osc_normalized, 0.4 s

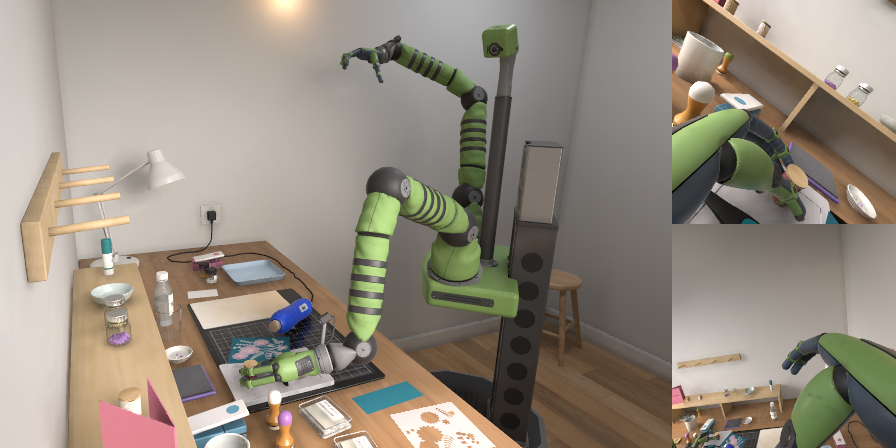R 455 -63 736, -12 75 -65, 83 43 35, 118, tips 15 -28 141, 23 110 144, 6 110 144. L 446 815 39, 92 -11 -38, -15 -99 -7, 36, tips 16 -14 147, 24 -64 145, 6 -64 145. Camera -25 1706 641, 29 -92 -25, -95 -31 3

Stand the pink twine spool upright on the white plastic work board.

[0.000, 0.000, 0.000, 0.000, 0.000, 0.000, -1.00, 0.000, 0.000, 0.000, 0.000, 0.000, 0.000, 0.000, 0.000, 0.000, -0.037, -0.058, 0.338, 0.010, 0.107, 0.001, -0.42, -0.007, 0.135, -0.013, -0.002, -0.140, -0.002, 0.000, -0.142, -0.002]
